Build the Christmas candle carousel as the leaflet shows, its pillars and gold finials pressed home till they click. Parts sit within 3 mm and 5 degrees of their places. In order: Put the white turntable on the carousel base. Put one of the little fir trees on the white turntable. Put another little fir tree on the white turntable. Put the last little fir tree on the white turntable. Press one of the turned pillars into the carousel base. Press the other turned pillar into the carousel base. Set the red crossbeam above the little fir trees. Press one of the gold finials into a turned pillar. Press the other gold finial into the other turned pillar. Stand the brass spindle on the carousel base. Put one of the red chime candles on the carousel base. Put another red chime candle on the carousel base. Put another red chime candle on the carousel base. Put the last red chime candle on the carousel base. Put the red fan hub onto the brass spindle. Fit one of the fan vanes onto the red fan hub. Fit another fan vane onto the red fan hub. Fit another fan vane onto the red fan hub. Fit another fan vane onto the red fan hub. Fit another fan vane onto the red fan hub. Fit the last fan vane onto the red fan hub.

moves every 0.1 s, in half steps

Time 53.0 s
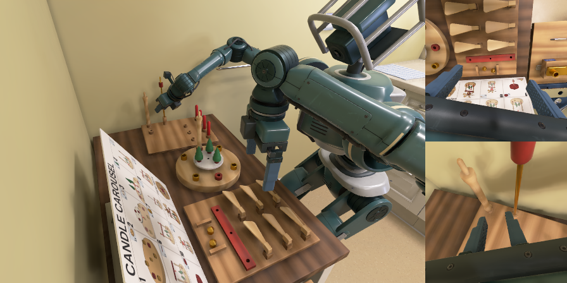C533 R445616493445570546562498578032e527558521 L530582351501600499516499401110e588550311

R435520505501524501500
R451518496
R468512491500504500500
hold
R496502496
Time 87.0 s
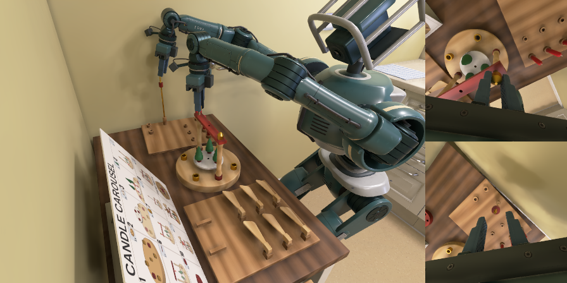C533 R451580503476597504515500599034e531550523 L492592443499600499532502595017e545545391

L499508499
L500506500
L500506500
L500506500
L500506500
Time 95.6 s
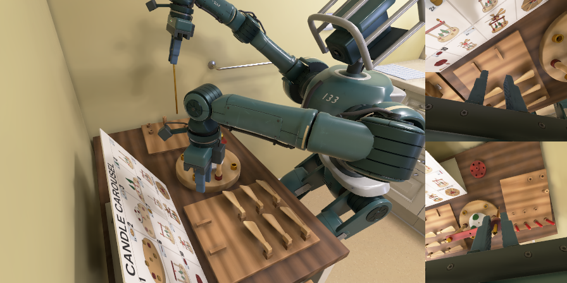C533 R473551446477597492461499592017e533533496 L500602359500600499533501595028e567548325

R565466417500476500500
R571470420500476500500
R575474427499476501500
R575486446499480501500
R568500465500486500500
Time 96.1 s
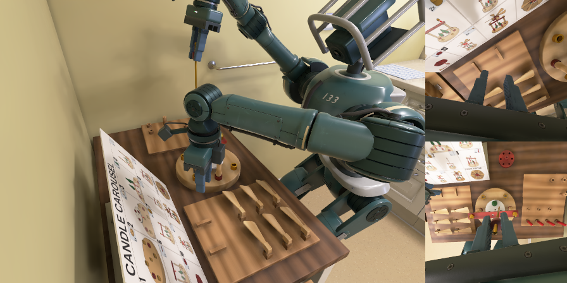C533 R493544426479597487442498582017e537529489 L500602359500600499533501595028e567548325

R550512487e504492523
R530522500e501498528
R512516505
R503508503
hold
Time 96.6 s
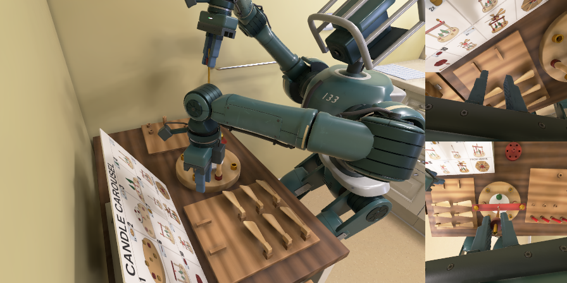C533 R500547425479597486440498580017e537528494 L500602359500600499533501595028e567547325

hold
hold
R501502499
R503506497
R504510499
R503510500
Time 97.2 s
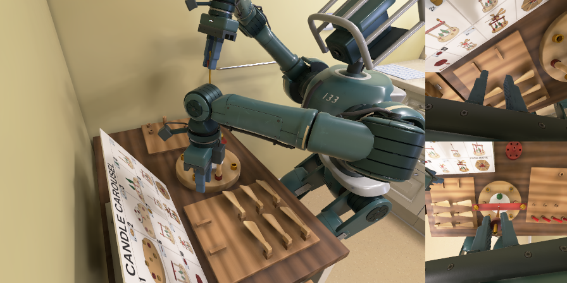C533 R501549424479597487440498580017e537528494 L500602359500600499533501595028e567547325

R500508500
R500506500
R500506500
R500506500
R500506500
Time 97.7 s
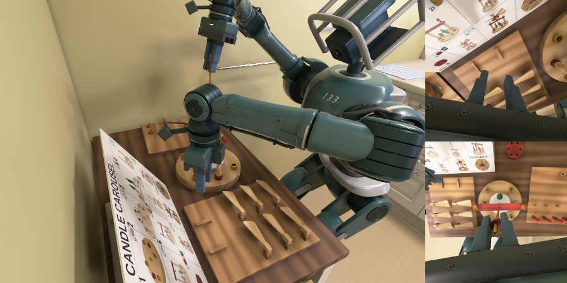C533 R501551424479597487440498580017e537529495 L500602359500600499533501595028e567547325

R500508500
R500510500
R499510501
hold
hold
hold
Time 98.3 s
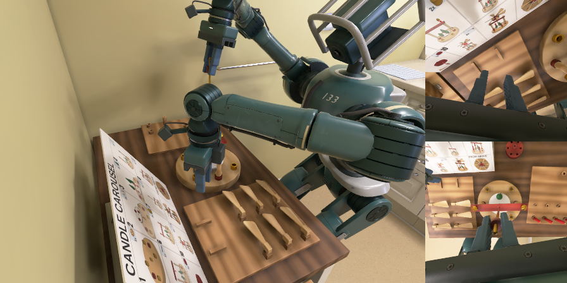C533 R501553425479597487440498580017e536530496 L500602359500600499533501595028e567547325

R501516499
R501534499
R500546500
R500548500
R500548500
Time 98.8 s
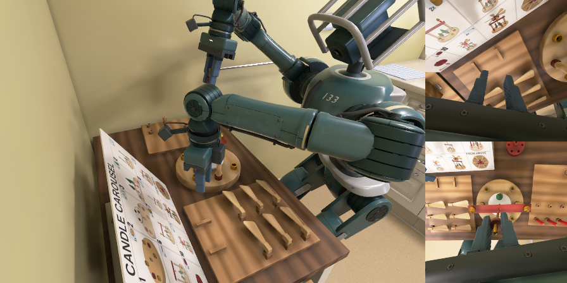C533 R501562424479597487440498580017e534533499 L500602359500600499533501595028e567547325

R500548500
R501548501e494514514
R500548500e494514514
R500548500e491516511
R500548500e491518511
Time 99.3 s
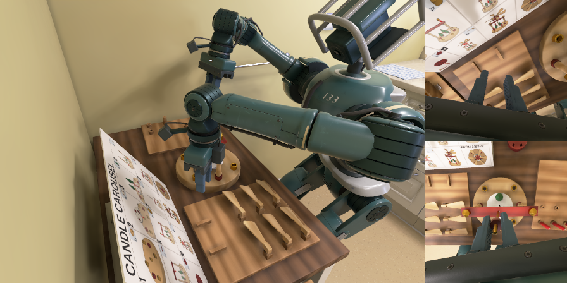C533 R501575424479597487440498580017e531538502 L500602359500600499533501595028e567547325

R500542500e492516510
R500534500e494512505
R500520500
hold
hold
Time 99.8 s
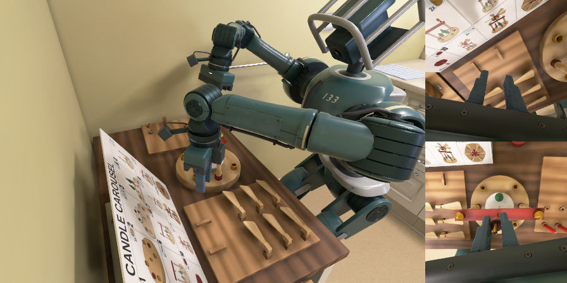C533 R500583424479597487440498580017e530541504 L500602359500600499533501595028e567548325

hold
R500502500
R501506501
R501508501
R499506501
R500506500
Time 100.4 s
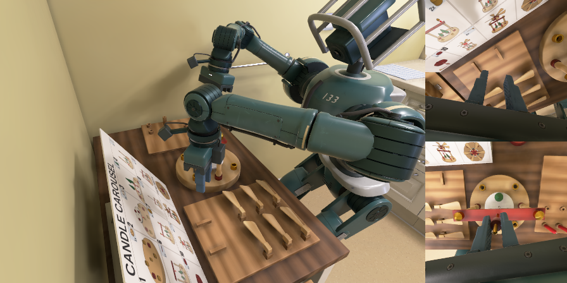C533 R500584425479597487440498580017e529541504 L500602359500600499533501595028e567548325

R500506500
R500508500
R500508500
R500510500
R500510500
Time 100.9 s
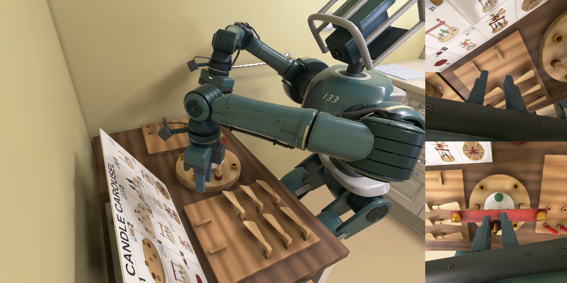C533 R500586425479597487440498580017e529542504 L500602359500600499533501595028e567547325

R500510500
R500510500
R500510500
R500510500
R500508500
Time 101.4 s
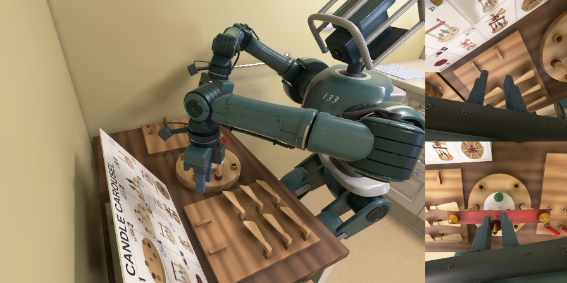C533 R500589425479597487440498580017e528543504 L500602359500600499533501595028e567548325

R500506500
R500504500
hold
hold
hold
R500500500500500500511
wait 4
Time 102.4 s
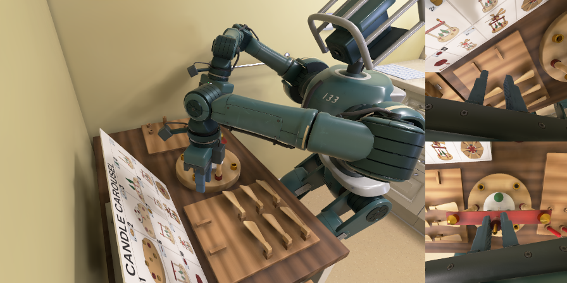C533 R500590425479597487440498580017e528544505 L500602359500600499533501595028e567548325

hold
hold
hold
R504490502
R507472505
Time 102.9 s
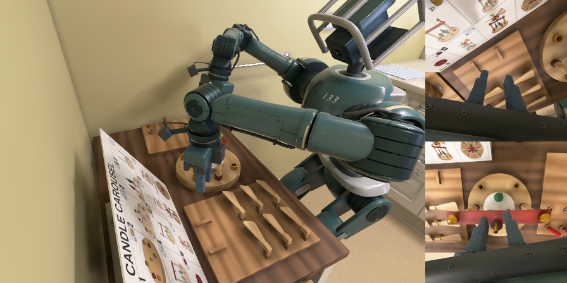C533 R501589425479597487440498580028e528543505 L500602359500600499533501595028e567548325

R510452508
R512440508
R513448518499504499503
R511468533499510499500e518482526
R507494550500520500500
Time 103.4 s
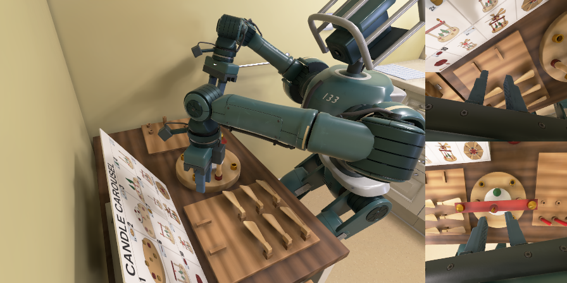C533 R504577429479597487443499582031e532538508 L500602359500600499533501595028e567548325

R504518558500528500500
R502534562501534499500
R501540561501536499500
R500542559500538500500
R501544558500538500500
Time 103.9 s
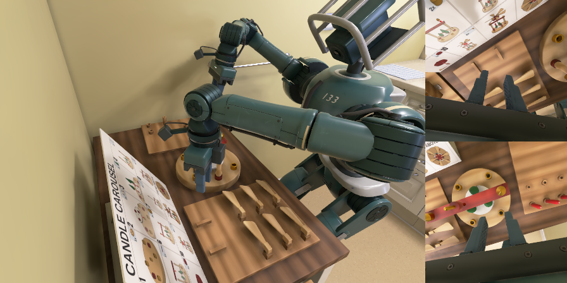C533 R504585445476597494471499596031e535541521 L500602359500600499533501595028e567548325

R501546558500536500500e515512540
R500546557500536500500e515512538
R500546557500538500500e514516536
R500548557500538500500e512518535
R499550555501536499500
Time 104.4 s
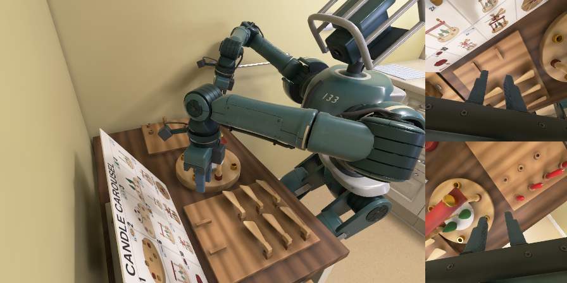C533 R504598461475597502506500600031e539545532 L500602359500600499533501595028e567547325

R497552554501536499500
R499552550500536500500
R498552545500534500500
R497548535500526500500
R495542524500514500500
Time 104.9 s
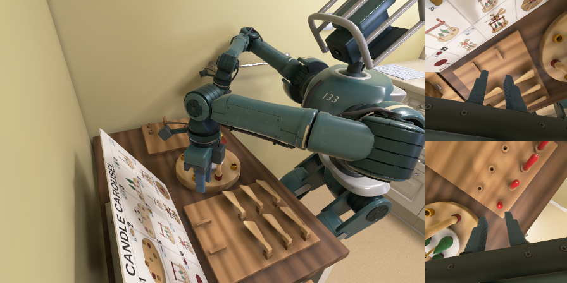C533 R503612474477597510537499593031e541552539 L500602359500600499533501595028e567547325

R495528512500506500500
R497514506
hold
hold
hold
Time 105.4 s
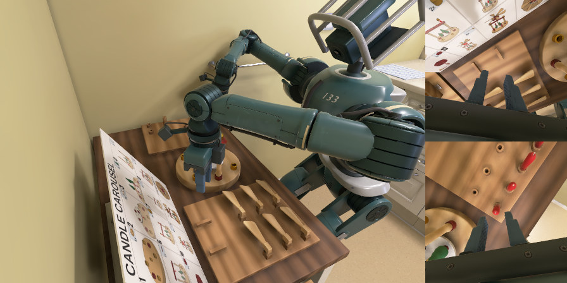C533 R502616476477597510539499592031e541554540 L500602359500600499533501595028e567547325

R496514501
R493532504e497506500
R491542505
R490544504
R491542505
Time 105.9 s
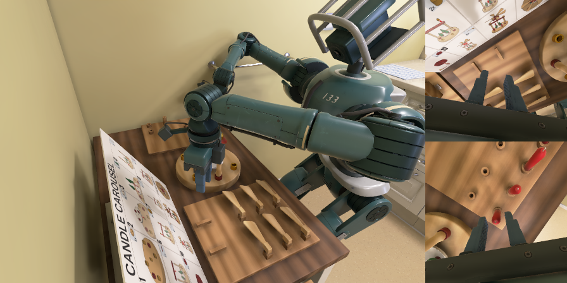C533 R500625476477597510539499592031e539556539 L500602359500600499533501595028e567547325

R493532504501500501500
R496518501
hold
hold
R499498501500500500479
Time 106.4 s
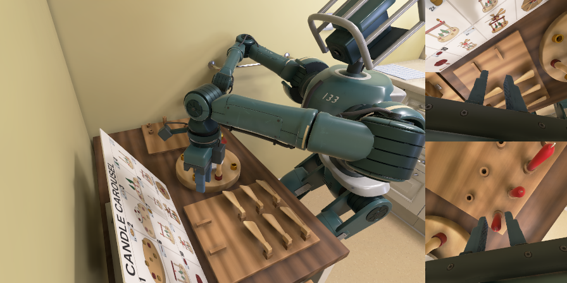C533 R499629477477597511539499592030e538558539 L500602359500600499533501595028e567547325

hold
hold
hold
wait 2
R500498500500500500496
R500484500500500500504
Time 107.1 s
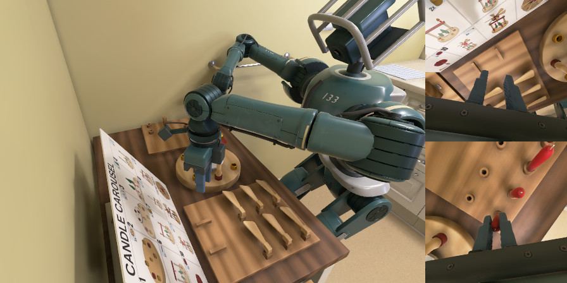C533 R499628477477597511539499592013e538558539 L500602359500600499533501595028e567547325

R501468499
R505456490500496500500
R508450476500492500500
R517452450500486500500
R524458425500482500500e478464452
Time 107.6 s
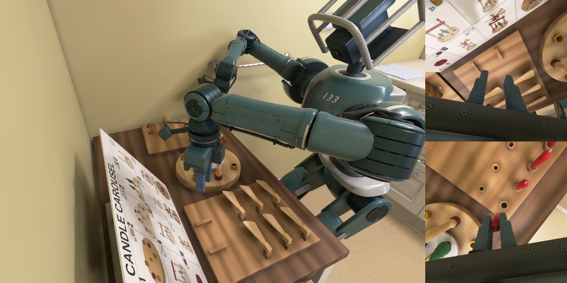C533 R502616469476597509532499595013e538553536 L500602359500600499533501595028e567547325

R530466411499478499500e473464438
R532476407499478499500e472472433
R527494416500480500500e472484436
R523510433500484500500e476494446
R515524460e482504465
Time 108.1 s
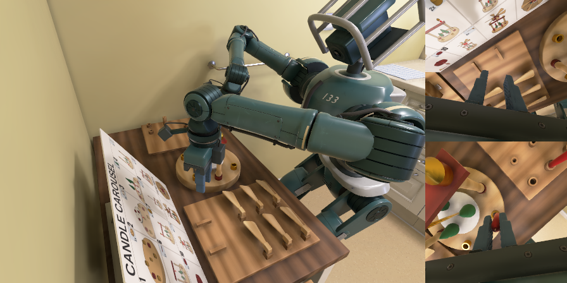C533 R509614448475597505515499599013e531547519 L500602359500600499533501595028e567548325

R507532483499496499500e488510484
R502522496
hold
R500500500
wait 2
R499504501
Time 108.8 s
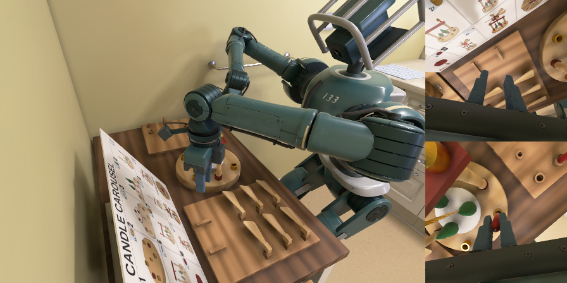C533 R510617447475597504514499599013e530548517 L500602359500600499533501595028e567548325

R499510501
R497512500
R499510499
R500508500
R501508501
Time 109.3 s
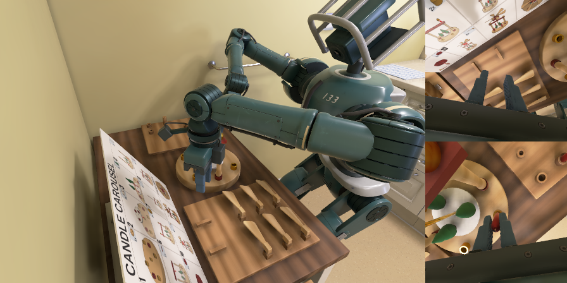C533 R509620447475597504514499599013e529550517 L500602359500600499533501595028e567548325

R500508500
R500508500
R500508500
R500510500
R500512500
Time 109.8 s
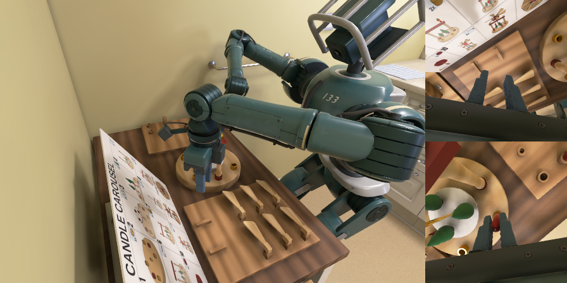C533 R509623447475597505514499599013e528551517 L500602359500600499533501595028e567548325

R500510500
R500508500
R500508500
hold
R500500500
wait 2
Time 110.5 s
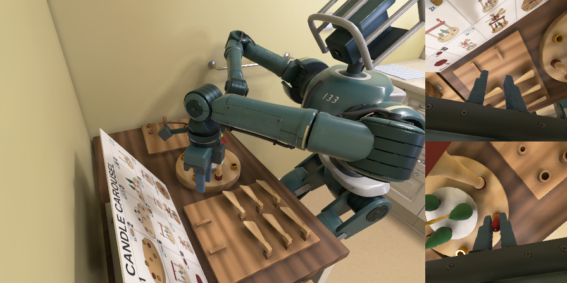C533 R509624447475597505514499599013e528552517 L500602359500600499533501595028e567548325

hold
hold
hold
R500500500500500500511
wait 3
R500498500
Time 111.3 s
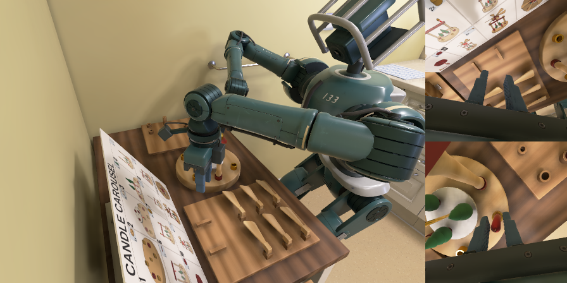C533 R509624447475597505514499599024e528552517 L500602359500600499533501595028e567548325

R504482499
R509462498
R513446499500502500500
R512440505500504500506
R503450519500514500500
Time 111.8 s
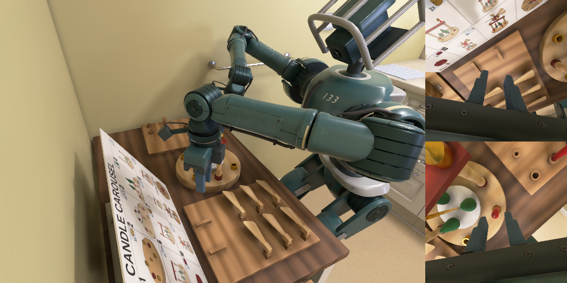C533 R512612448475597505517499599030e530547518 L500602359500600499533501595028e567548325

R493466534500526500500
R484480542500534500500
R482488543500538500500
R481492544500538500500e515494519
R481494544500538500500
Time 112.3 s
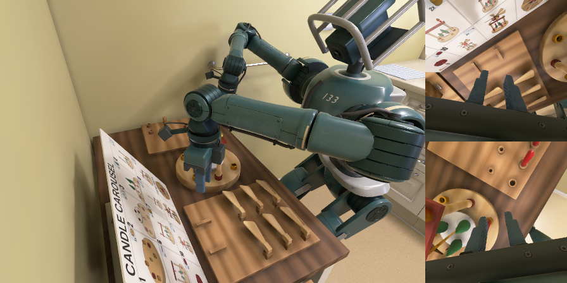C533 R507607459478597512548500588030e535545524 L500602359500600499533501595028e567548325

R481498544500538500500
R481498544501538501500
R481500544501536501500
R481500544500536500500
R481500544500538500500
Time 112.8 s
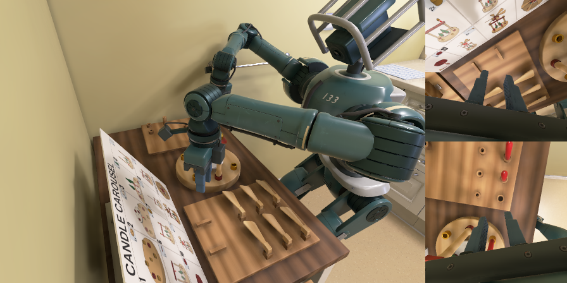C533 R502607471483597519575500566030e537546530 L500602359500600499533501595028e567548325

R479502543500538500500
R481502541501538499500e508500512
R482502543500538500500e508500512
R482502543501536501500e508504515
R482506543500536500500e505506512
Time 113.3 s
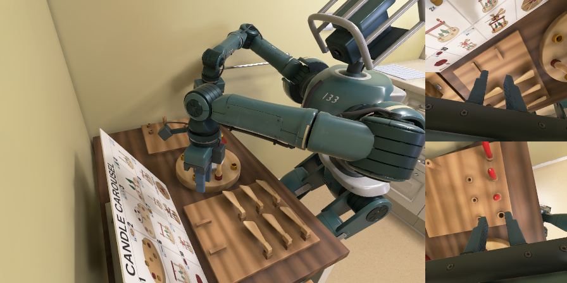C533 R497608482491597524593500536030e539547534 L500602359500600499533501595028e567547325

R479506543500538500500
R481506541500538500500
R484510542500536500500
R484512542500536500500
R484514542500536500500
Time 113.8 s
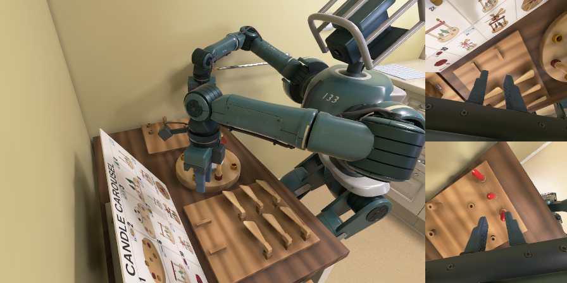C533 R492610494500597525600500501030e540550537 L500602359500600499533501595028e567547325

R485516537501532501500
R490522531501524501500
R492526524500514500500
R495518515
R498506504
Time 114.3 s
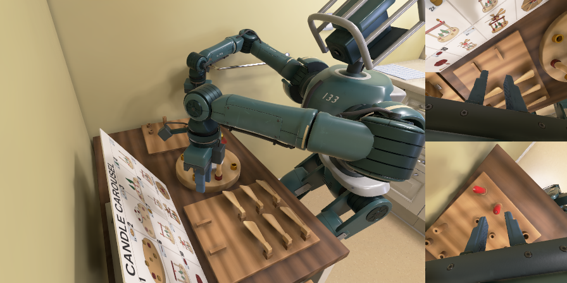C533 R490615500503597525599500485030e540553539 L500602359500600499533501595028e567547325

hold
hold
R501518504501500499500
R504536510
R504546513
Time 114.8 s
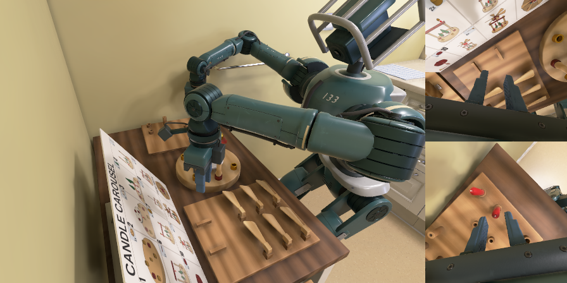C533 R490620501504597525599500485030e540555539 L500602359500600499533501595028e567547325

R502544511e500512506
R501542510e500508503
R501534507
R501518504
hold
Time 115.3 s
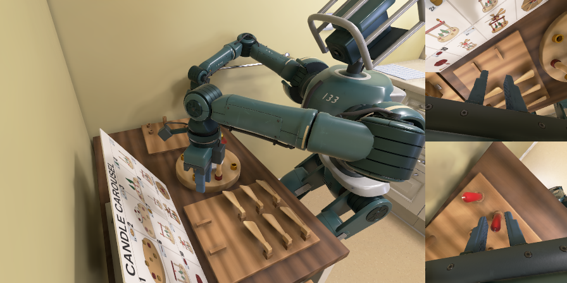C533 R490629504504597525599500485030e540558540 L500602359500600499533501595028e567548325

R500500500
R500500500500500500480
hold
hold
R500500500
hold
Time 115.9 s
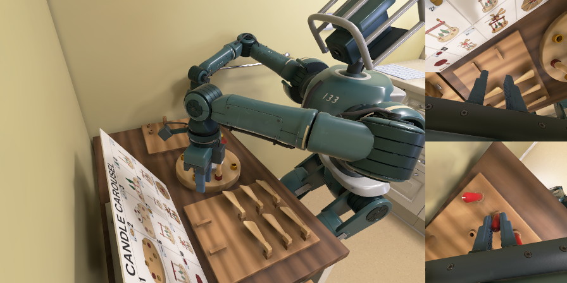C533 R490629504504597525599500485013e540558540 L500602359500600499533501595028e567548325

R500500500500500500495
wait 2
R500492500
R500476500
R490464498500502500500
R473462494500504500500
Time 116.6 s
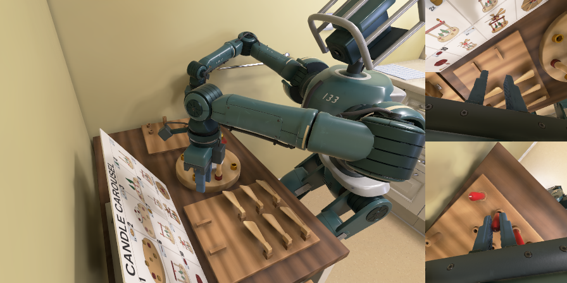C533 R489623503504597525599500484013e540556540 L500602359500600499533501595028e567548325

R459464478500510500500
R451466452500520500500
R451468428500528500500
R459474413500530500500
R468480405500530500500
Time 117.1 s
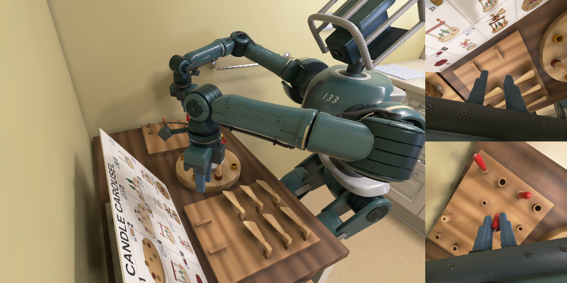C533 R477615486510597524593500463013e530553523 L500602359500600499533501595028e567548325

R474482400500530500500
R478486398501532501500e471498405
R481490398500532503500e477502405
R485490397499530501500e481508401
R488494395500530500500
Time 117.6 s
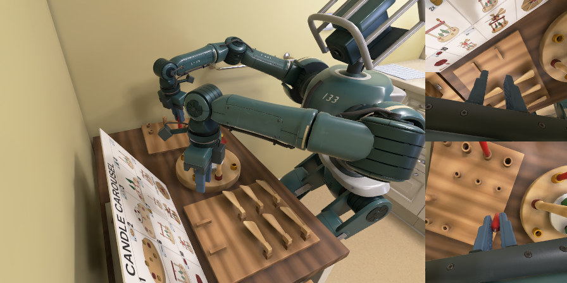C533 R472611458516597520578500438013e523554497 L500602359500600499533501595028e567548325

R494498395500530500500
R501504397499530501500
R513510407499528501500
R527518425500522500500
R532526449500514500500
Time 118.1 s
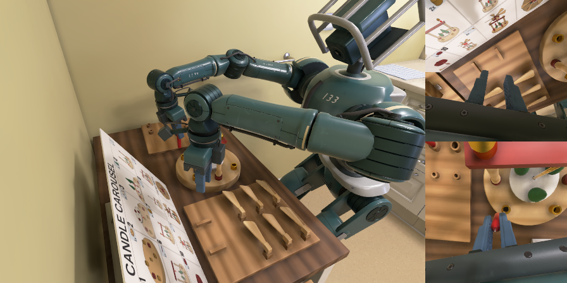C533 R476614434520597516561500421013e523560474 L500602359500600499533501595028e567548325

R525528474
R515522492
hold
hold
hold
R500502500
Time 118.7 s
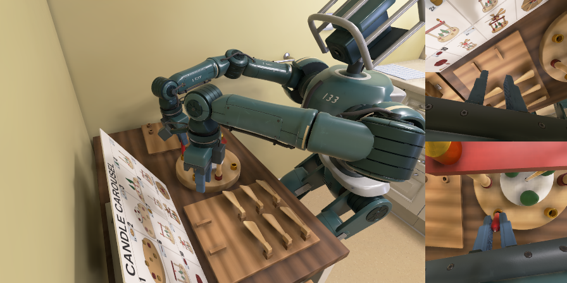C533 R479617432520597515560500420013e522561475 L500602359500600499533501595028e567548325

R501506499
R503510500
R501510501
R500508500
R500506500
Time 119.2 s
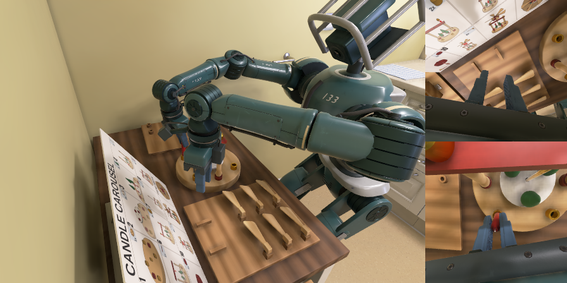C533 R479619432520597515560500420013e522562476 L500602359500600499533501595028e567548325

R500506500
R500508500
R500510500
R500510500
R500508500
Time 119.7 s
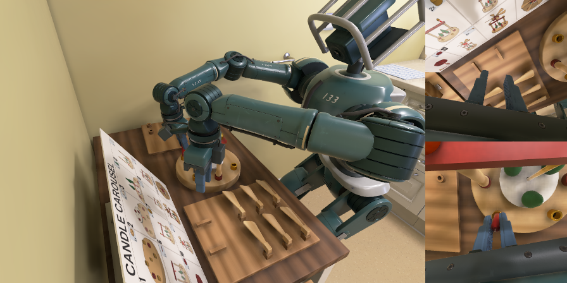C533 R479622432520597515560500420013e522563476 L500602359500600499533501595028e567548325

R500508500
R500510500
R500508500
R500506500
R500502500
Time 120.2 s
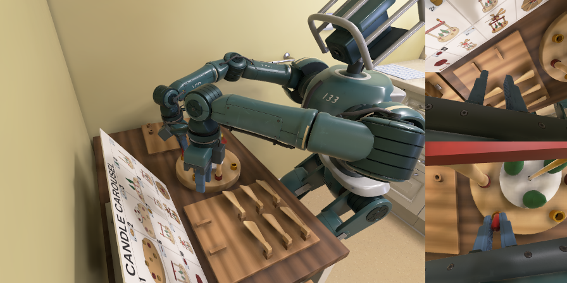C533 R479624432520597515560500420013e521564476 L500602359500600499533501595028e567548325

hold
hold
R500500500500500500511
hold
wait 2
R499490499
